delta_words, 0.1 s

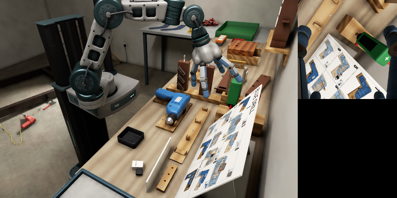R 247 387 704, 38 92 -12, 75 -38 -54, 160, tips 0 -93 158, 93 0 158, 0 93 158, -93 0 158. Base. Camera 624, -2 55 83, 100 3 0

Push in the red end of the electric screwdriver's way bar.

R right 13 down 2 away 6 ccw 1 tipright 1t500500500i500500500m500500500r500500500 B500500500
